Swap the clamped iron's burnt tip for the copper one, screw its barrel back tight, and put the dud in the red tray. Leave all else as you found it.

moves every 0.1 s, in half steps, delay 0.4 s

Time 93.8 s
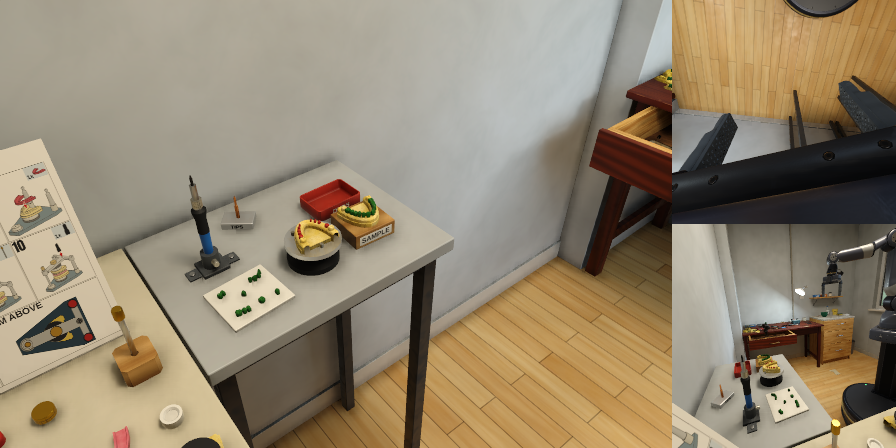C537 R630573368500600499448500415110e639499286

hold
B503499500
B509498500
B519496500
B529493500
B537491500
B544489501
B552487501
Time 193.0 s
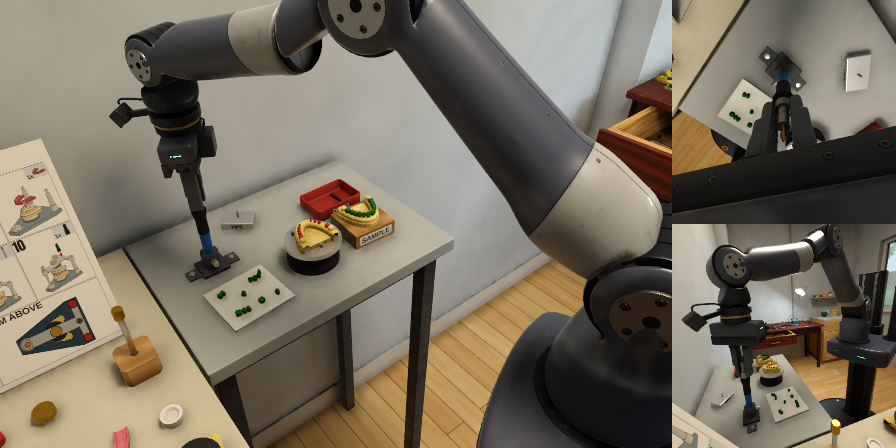C537 R440618423501600500493500600015e507532379

hold
hold
hold
R501496498
R501480498
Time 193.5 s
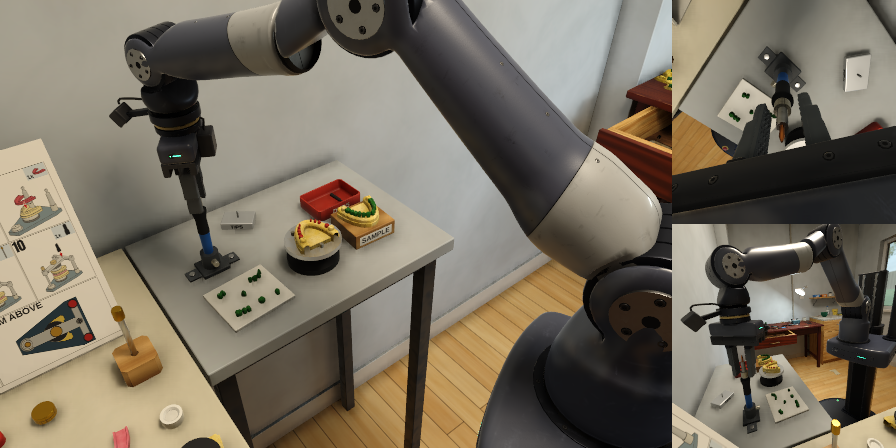C537 R440618423501600500493500600036e507532379

R503460499
R503440499
R502428501
R500424500
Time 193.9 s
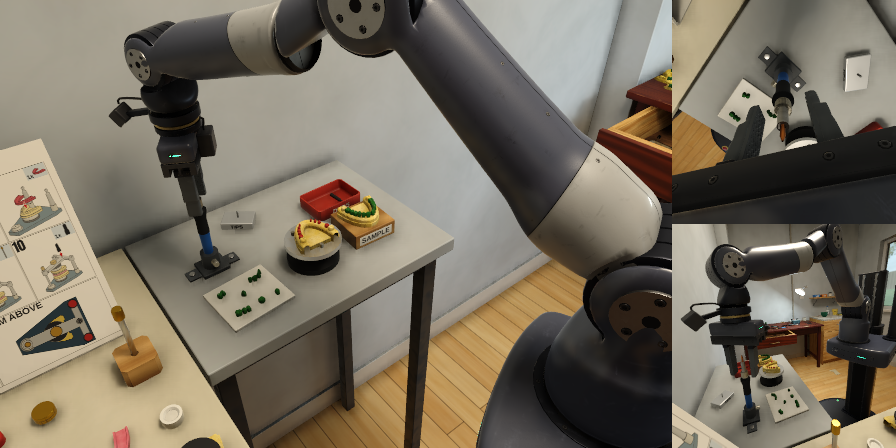C537 R440617423501600500493500600045e507532379

R501430498
R501444498
R503460499
R503480499
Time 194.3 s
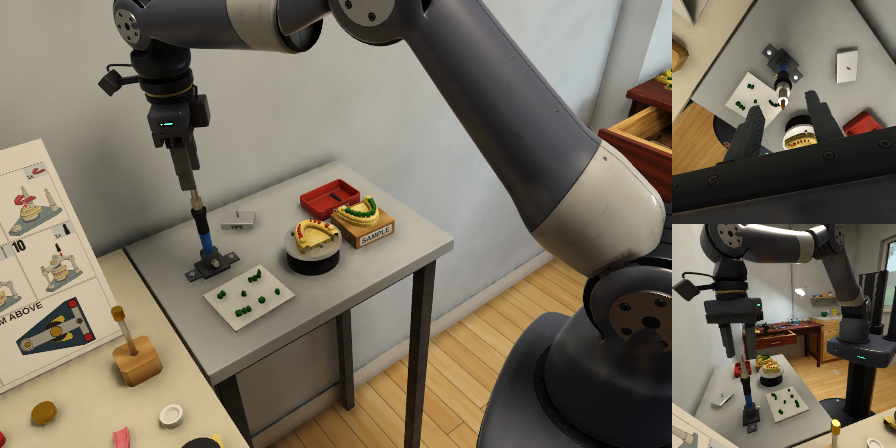C537 R440602423501600500493500600045e510529378

hold
hold
hold
hold
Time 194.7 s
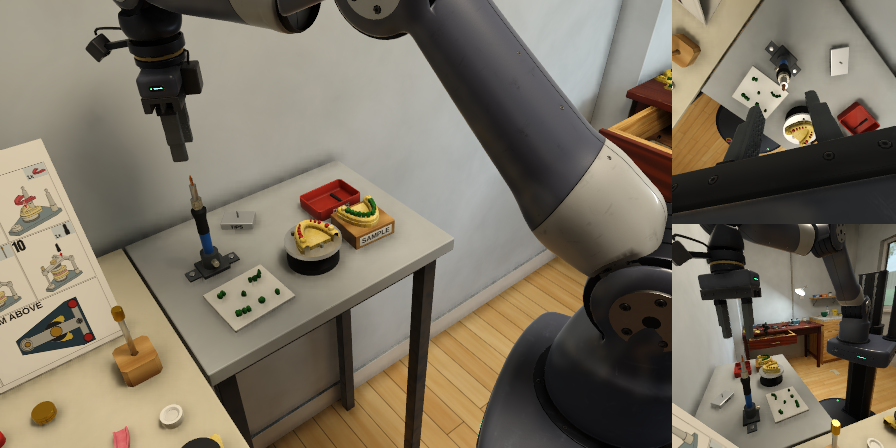C537 R440594423501600500493500600045e510528377

hold
hold
hold
hold
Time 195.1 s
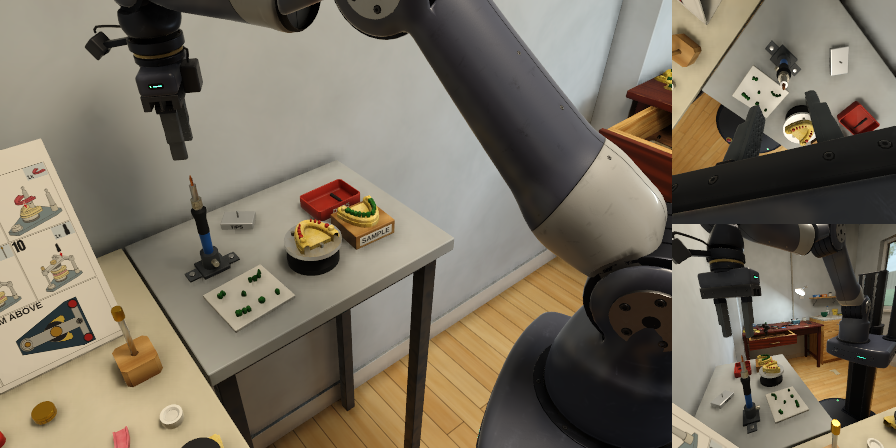C537 R440594423501600500493500600045e510528377

hold
hold
hold
hold
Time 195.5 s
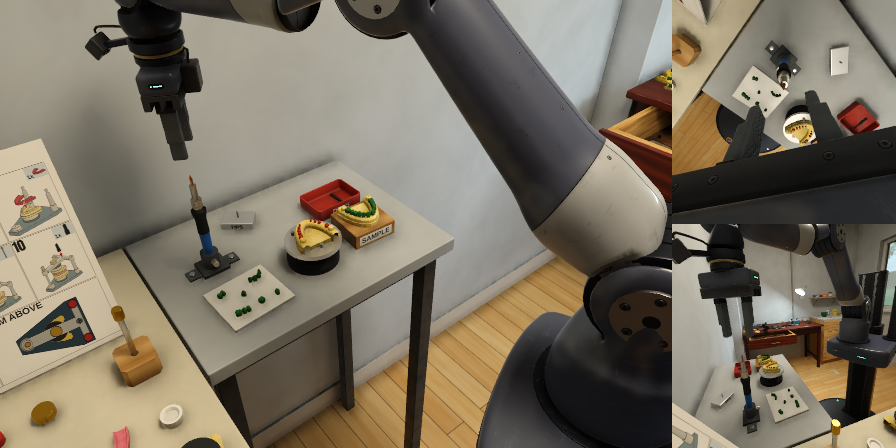C537 R440594423501600500493500600045e510528377

done
